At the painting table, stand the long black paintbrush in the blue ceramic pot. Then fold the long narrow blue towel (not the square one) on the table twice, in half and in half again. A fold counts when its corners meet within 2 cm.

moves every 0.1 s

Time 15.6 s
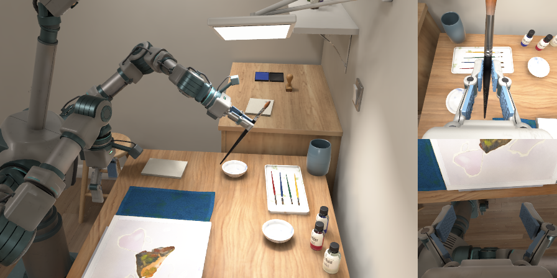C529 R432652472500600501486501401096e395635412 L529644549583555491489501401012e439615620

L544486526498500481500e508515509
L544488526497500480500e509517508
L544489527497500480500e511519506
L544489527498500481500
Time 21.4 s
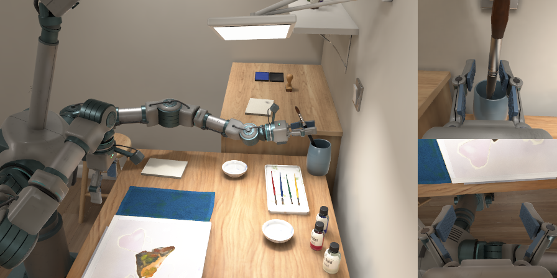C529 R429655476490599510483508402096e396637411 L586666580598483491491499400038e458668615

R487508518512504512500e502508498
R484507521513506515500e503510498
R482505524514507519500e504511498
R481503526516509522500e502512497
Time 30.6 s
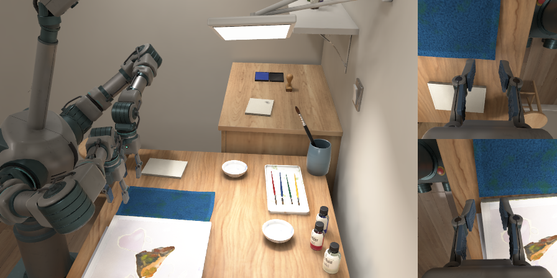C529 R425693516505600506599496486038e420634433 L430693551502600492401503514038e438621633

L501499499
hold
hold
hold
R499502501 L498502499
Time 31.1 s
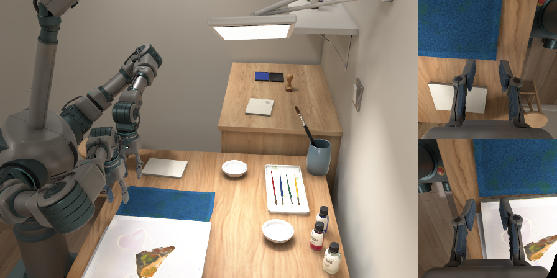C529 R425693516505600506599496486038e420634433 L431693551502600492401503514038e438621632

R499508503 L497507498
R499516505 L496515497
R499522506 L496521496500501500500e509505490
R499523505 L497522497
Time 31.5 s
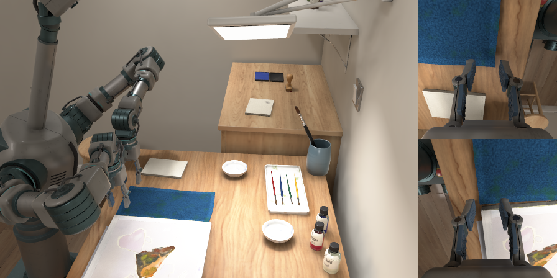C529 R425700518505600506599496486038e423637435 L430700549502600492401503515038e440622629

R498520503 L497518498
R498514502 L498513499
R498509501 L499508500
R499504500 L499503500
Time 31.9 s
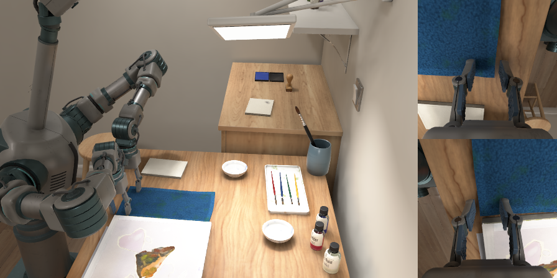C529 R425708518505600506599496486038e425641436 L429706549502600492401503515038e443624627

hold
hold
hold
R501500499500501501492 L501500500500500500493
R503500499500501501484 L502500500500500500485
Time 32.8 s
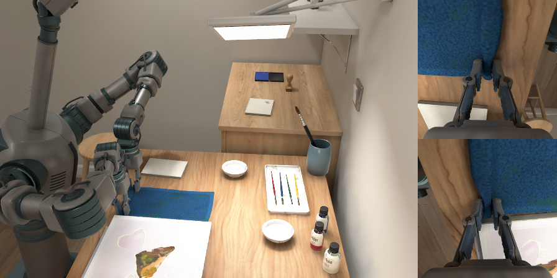C529 R427707518506600506599495485015e425642436 L431706549502600492401503515015e443625627

R503500499 L503500500
R503500499500500500495 L503500500501500500495
R503500499500500500495 L502500499500500500495
L501500500500500500500
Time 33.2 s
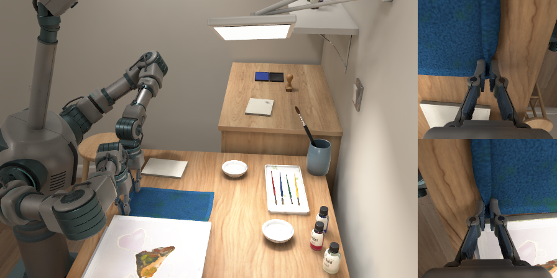C529 R428707518505600506599496485005e425642436 L433706548502600492401503515005e443626627

hold
L501499500
R501496499e498497498 L501496500
R503491499 L502492500
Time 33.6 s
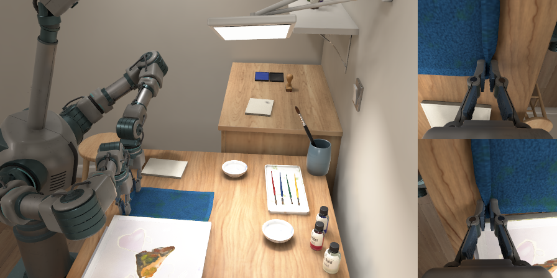C529 R429707518505600506599496485005e425641435 L433705548502600492401503515005e443626627

R504485499 L504484499
R505480499 L506480499
R504482499 L505482499
R502488499 L503488500
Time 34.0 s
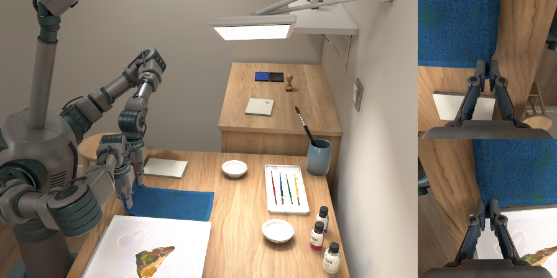C529 R431700517505600506599496485005e423638435 L435699548502600492401503515005e442624629

R501493500 L501494500e498497500
hold
hold
hold
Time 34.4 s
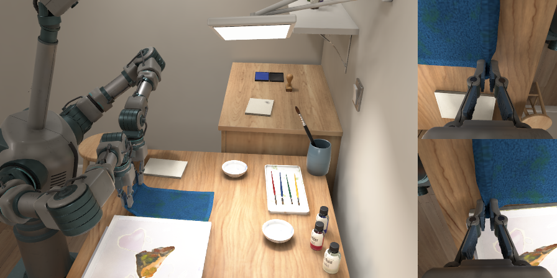C529 R432699517505600506599496485005e423638435 L436698548502600492401503515005e441623629

R503495499 L503495500500500501500
R508490498501500501500 L507490499500500502500
R515483497501500503500 L515483498501500503500
R523477496501500505500 L523477497502500505500
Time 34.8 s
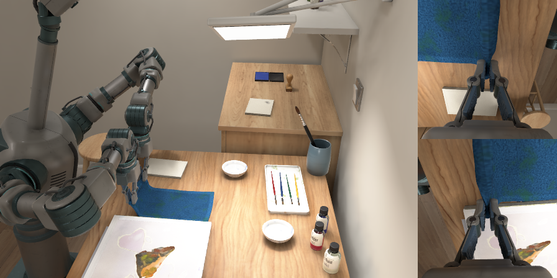C529 R437694517501600508599500485005e422638434 L441692547498600493401499515005e441623630

R532474495501500508500e502498504 L531475496502500507500
R538476494501500510500 L538477495502500509500
R542483493501500511500 L542483494502500511500
R544491492501500512500 L544491494502500512500
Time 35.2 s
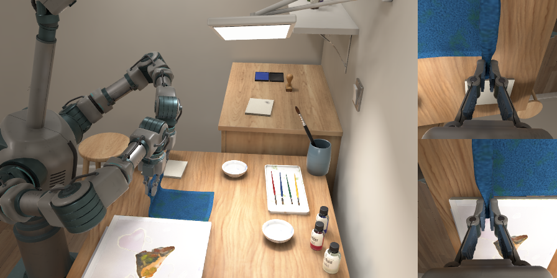C529 R454685514484598510598517486005e425638437 L458684545482598495403483515005e444626626

R546499492502500511500 L546500494502500512500e518517471
R545506493502500510500e519514525 L545507494502500511500e518518466
R543514493501500509500e519515528 L543514494502499509500e518522466
R541518493500500507500e519517531 L540519495502499508500e517525463
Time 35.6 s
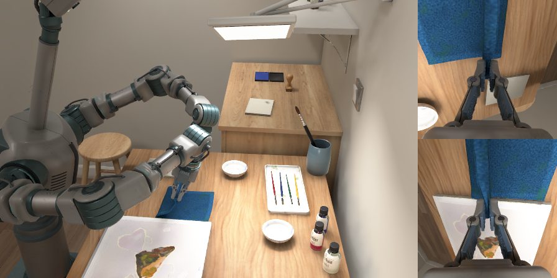C529 R474689511468594513593534487005e432644447 L478688542465594497407466514005e452634613

R535521494500500506500e517519531 L535520495502500506500
R530520494500500505500 L530519496502500504500
R521513495 L520514497501500502500
R512508497499500501500 L511509499501500501500
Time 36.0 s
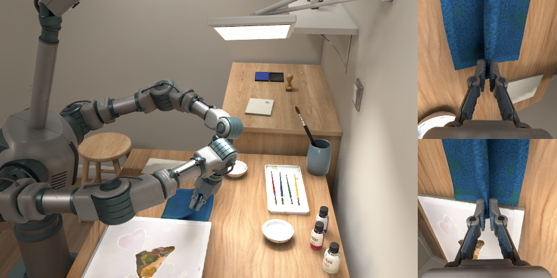C529 R486696510461591514591540487005e438651458 L490695540458591498410459514005e456642601

R504503499 L505503500
hold
R498500499
L498499501
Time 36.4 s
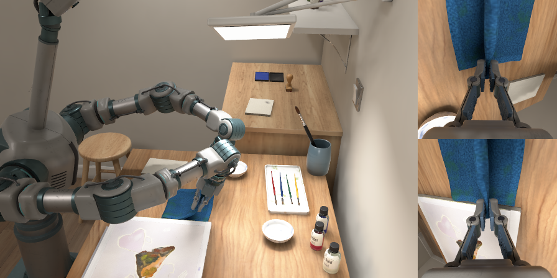C529 R487697510461591513591540487005e439651460 L491696540459591498410459514005e457644599

R499500499
R500503499 L500503501
R501507499 L502507500
R502512498 L504512499
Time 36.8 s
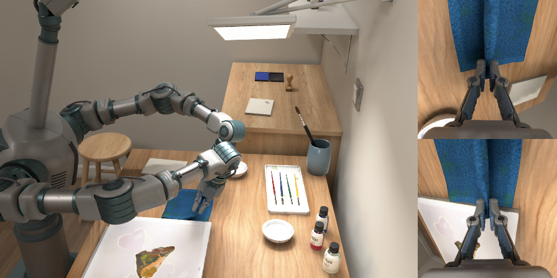C529 R488699509461591513591540487005e439652461 L492698539458591498410459514005e457645598

R503515498 L505515499
R503513498 L504513500
R502509498 L503509500
R500504499 L501504500
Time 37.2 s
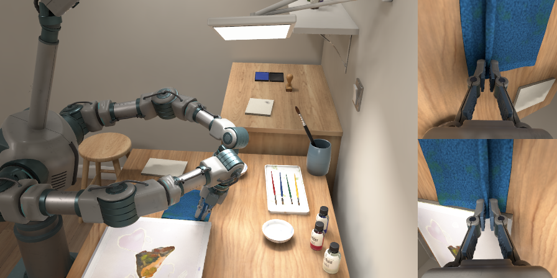C529 R489704509461591514590541487005e440656462 L494703539458591498410459513005e458649596

R498501499499500500521 L499501501501500500521
hold
hold
hold
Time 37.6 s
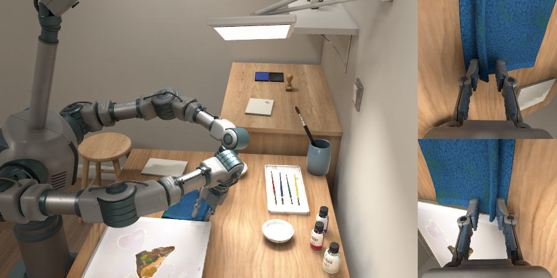C529 R489705509461591513590541487026e440656462 L494704539458591499410459513026e458649596

hold
hold
hold
R501493500500500498500 L501494500500500498500
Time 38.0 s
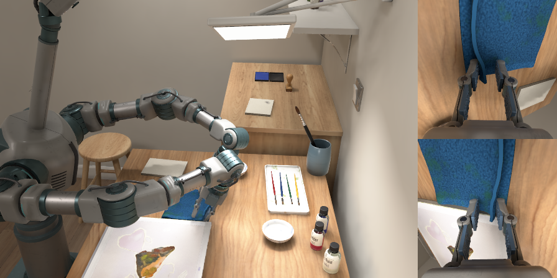C529 R489705509461591513590540487026e440656462 L494703539458591499410459513026e458649596

R504486500500500496500 L504487499499500497500
R508475499499501493500 L508475499499500494500
R510469500498503491500e499480508 L510468502499500491512e496482497
R506474505497508493500 L505469517498500490500e494477518
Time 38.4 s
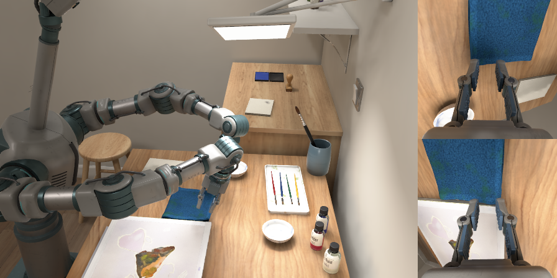C529 R494694509471595512594530483026e439650462 L498693540468595498406469514029e457643596

R499485511496514495503 L497476534498500490527
R495494517494520496500 L492482545498500491500
R492498520494525497504 L490485548499500492517
R490499521494526497500 L489486548499500493500e482491550
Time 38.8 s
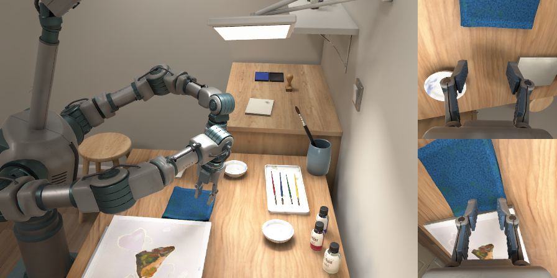C529 R491693516481597511585522452031e438645462 L495686559482598495403482514066e451635618

R490499521494526497500 L488487547499500493520e481493546
R491499521494526497500 L488487547499501493500e478496545
R491499520494526497504 L489487547499500493517
R491500520494526497500e500491513 L490488543499500494500
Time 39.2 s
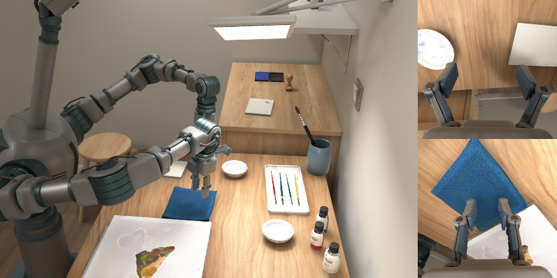C529 R488693525489599506560512421035e437641464 L491681580493599493401494514091e440632640

R490499520495526497500e500490514 L491489536500500495508
R490499520495526497500e501491517 L493491526500500496500
R491499519494527497503e499490520 L496494515500500497500
R491499519494527498500 L498497506501500499500
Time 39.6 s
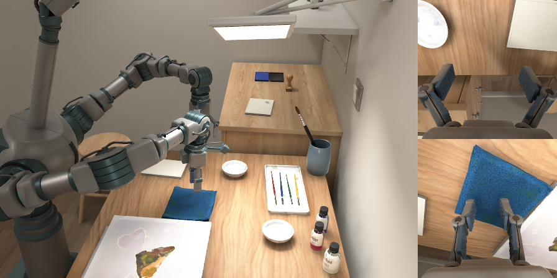C529 R484693535496600500524501403038e436635470 L488678590499600492401500515096e433634651

R490499519494526497500 L498498501
R491499517495523497500 L499498499
R492499515496520498500
R494499510497515499500
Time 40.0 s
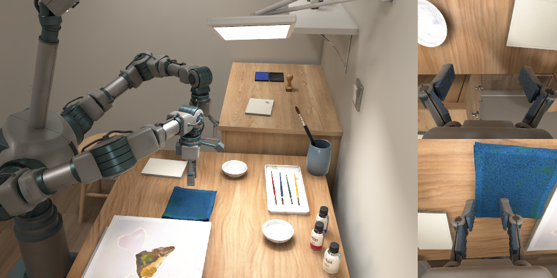C529 R481694542498600492492492401038e436632479 L488678590498600493401499515096e433634651

R496498506498510499503
R497498503
hold
hold
hold
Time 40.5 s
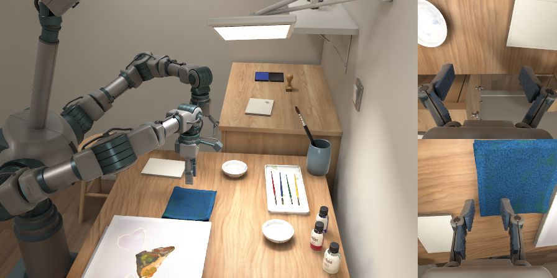C529 R480693543499600491486491401041e435631482 L488678590498600493401499515096e433634651

hold
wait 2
R500500494
R502501488501500499500e501502493
R505503478502501499500e499501483
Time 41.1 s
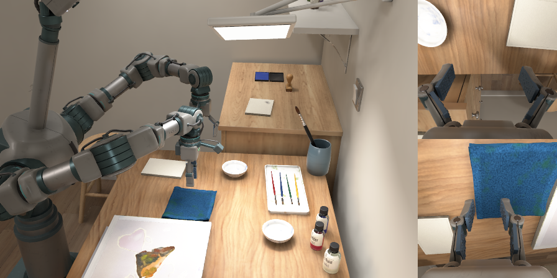C529 R481694540499600492485492401041e435631479 L488678590498600493401499515096e433634651

R507505468503501499500
R510508461504500500500
R511508457505500500500
R512509457504501499500
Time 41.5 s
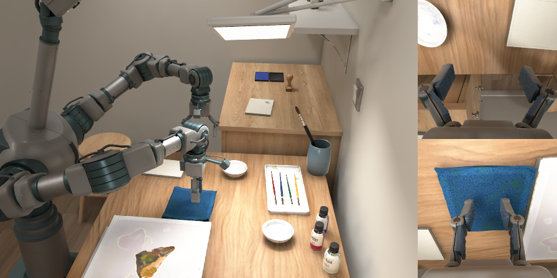C529 R486698523500600499484499401041e434634465 L488678590498600493401499515096e433634651

R513511461503501499500e498511476
R514513473502500499500
R514514486
R511513495
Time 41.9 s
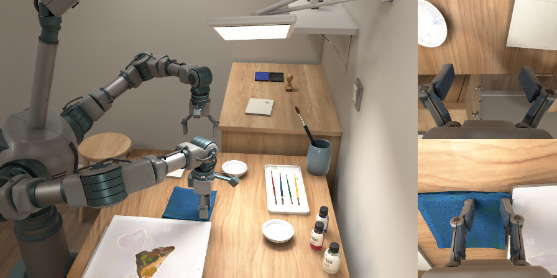C529 R493705513500600501484501401041e434638457 L488678590498600493401499515096e433634651

R507509498
R502504499
R499499499500500500497
R498494500500500500496
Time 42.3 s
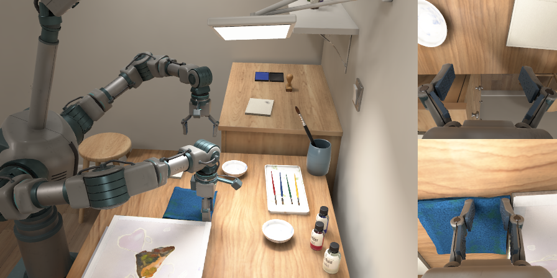C529 R494706513500600501484501401038e435640458 L488678590498600493401499515096e433634651

R498489502500500500509
R496481507
R492476514499500500500
R488479526498500500500e502489523
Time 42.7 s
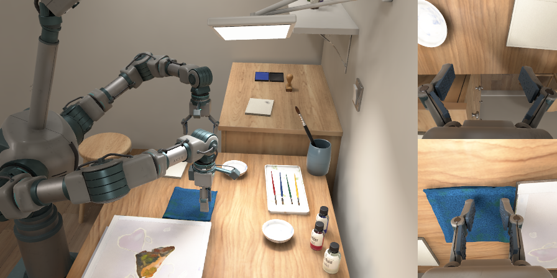C529 R492699518500600500484500401039e435637460 L488678590498600493401499515096e433634651

R485485536497500500500e505490533
R484490541496500501500e505494538
R484492541496500501500
R486494536496500501500
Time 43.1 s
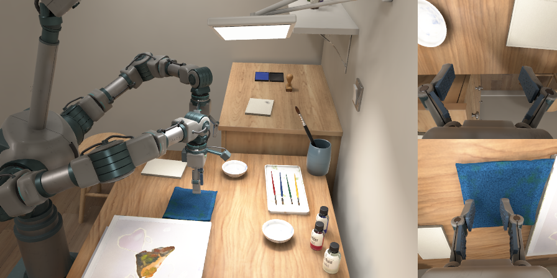C529 R486695535499600494484493401039e436633474 L488679590498600493401499515096e433634651

R487492530497500500500
R490494521
R494496512500500500500
R497498505
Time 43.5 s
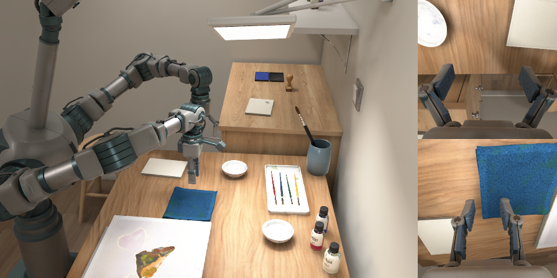C529 R483693544499600491484491402039e436632483 L488678590498600493401499515096e433634651

R498499501500500500500
hold
hold
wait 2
R499498498
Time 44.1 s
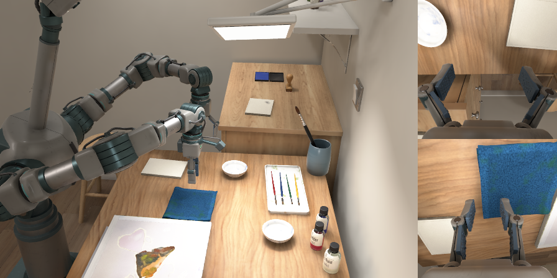C529 R483693544499600491484491402039e436632484 L488678590498600493401499515096e433634651

hold
hold
hold
R499503499
R499509498
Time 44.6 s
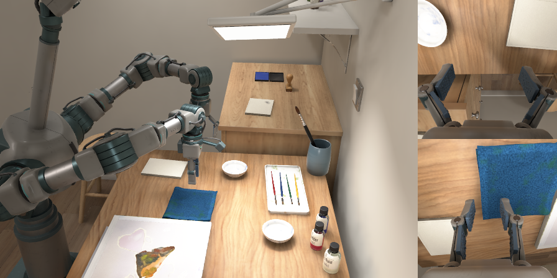C529 R483695544499600491484491402039e436632483 L488678590498600493401499515096e433634651

R499517496
R499523495e505512499
R499523496e504510502
R499518498e505510503
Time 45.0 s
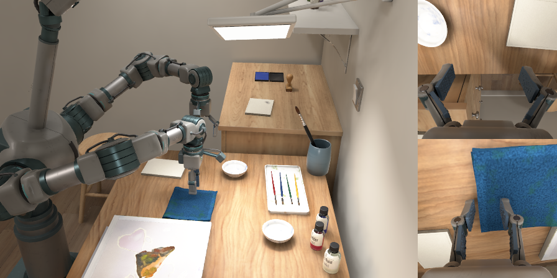C529 R483704542499600491484491402039e437635482 L488678590498600493401499515096e433633651

R499513499500499500500
R499508499
R498503499
hold
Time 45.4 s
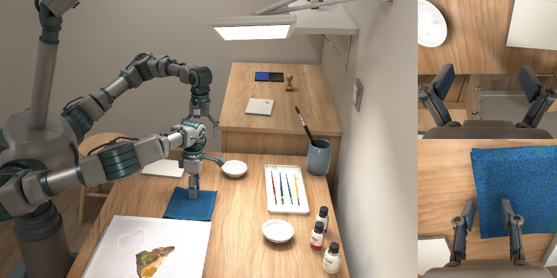C529 R483707542499600491485491402040e438638482 L488678590498600493401499515096e433634651

hold
hold
R499500498500500500492
R499500496500500500484
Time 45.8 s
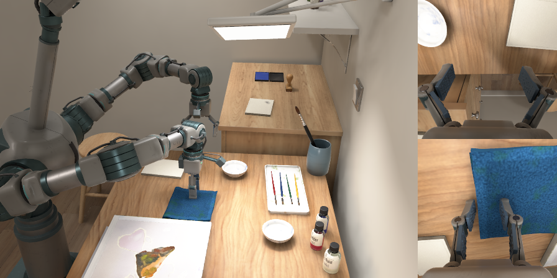C529 R483708542499600490485490402038e438638482 L488678590498600493401499515096e433634651

R498499495
R498500495501500500490
R498500495
R498500496501500500491
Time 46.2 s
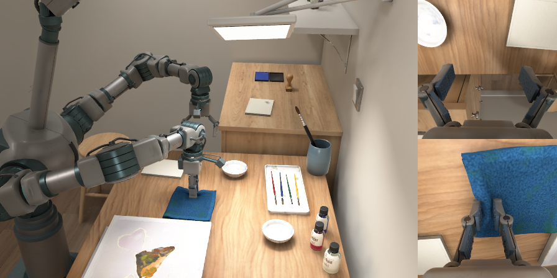C529 R482707540499600491485491402015e438637480 L488678590498600493401499515096e433634651

R498500495
R498500495500500500494
R499501496500500500494
R499501496
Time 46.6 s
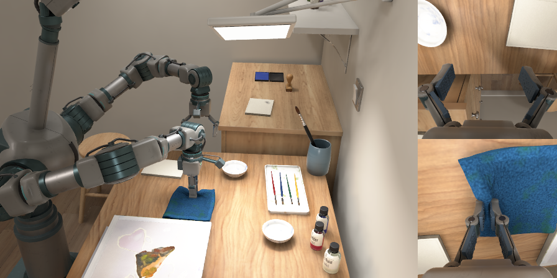C529 R482707539499600491485491402008e438637479 L488678590498600493401499515096e433634651

hold
hold
R499499497
R498495494
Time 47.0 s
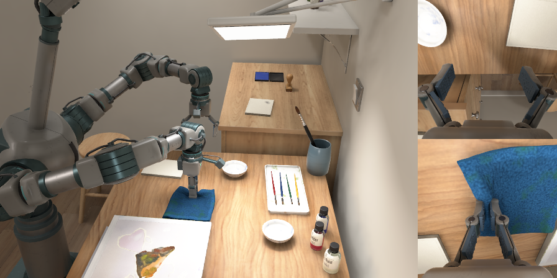C529 R482707539499600491485491402007e437637478 L488678590498600493401499515096e433634651

R498489491
R497484490
R497484492
R498489495
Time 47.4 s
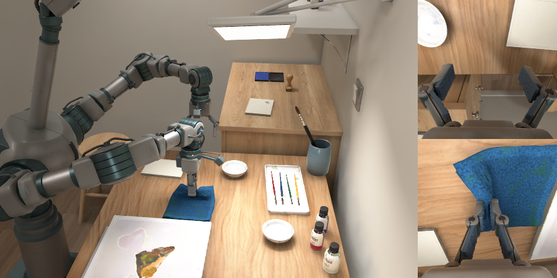C529 R482701535499600491485491402007e436634474 L488678590498600493401499515096e433634651

R498495497
hold
R499498499
hold
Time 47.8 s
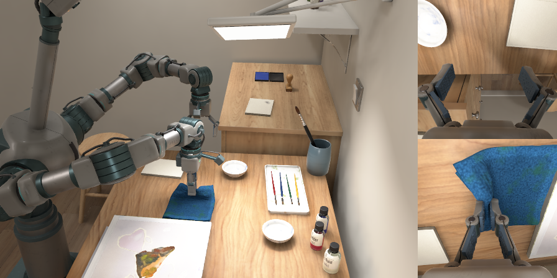C529 R482701535499600491485491402007e436634474 L488678590498600493401499515096e433634651

hold
R498498498502500500500
R498496495505500499500
R497493490509500498500e496499477
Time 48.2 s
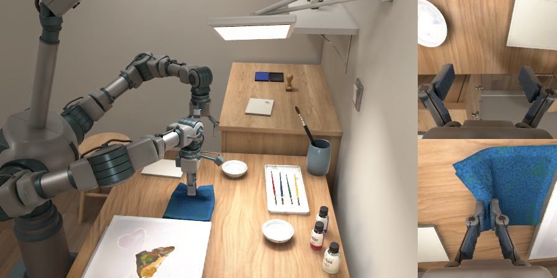C529 R481700533500600496485496401007e436634471 L488678590498600493401499515096e433634651

R496491486512500498500
R495491484515500498500
R496492484517500497500
R497493484518500497500
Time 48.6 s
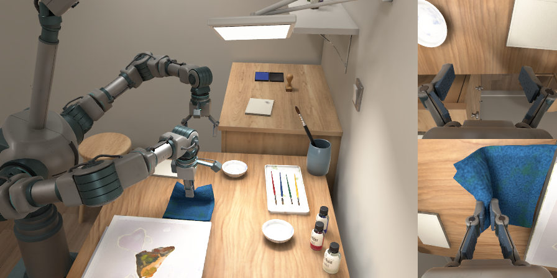C529 R480697527504598519485519403007e432634454 L488678590498600493401499515096e433634651

R496494485518500497500
R496497486518500497500
R497500486518500497500e486522464
R497502487518500498500e487524469
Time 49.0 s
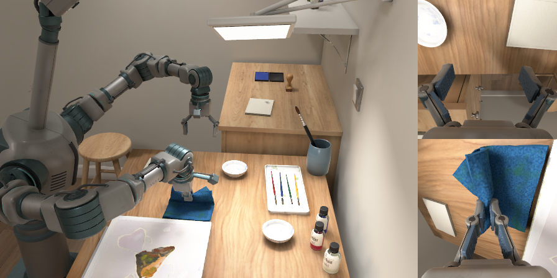C529 R479697521508589545486545412007e425642436 L488678590498600493401499515096e433634651

R497503488518500498500
R497503489518500497500
R497504489517500497500
R498504489517500497500
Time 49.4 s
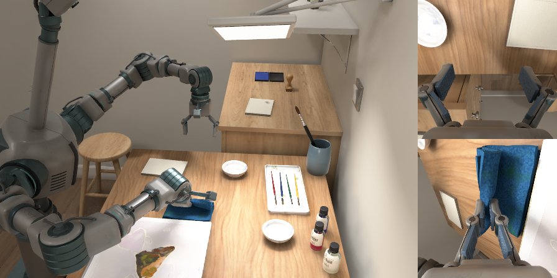C529 R478699516511574566488567427006e418654423 L488678590498600493401499515096e433634651

R498505489518500497500
R498505490516500497500
R498505491514500498500
R498503494510500498500
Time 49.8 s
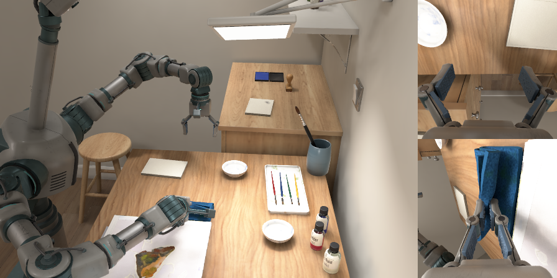C529 R478702513513557581491582444006e411667415 L488678590498600493401499515096e433634651

R498502497506500499500e496511497
R499499499503500499500
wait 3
R499499500
hold
R499499501
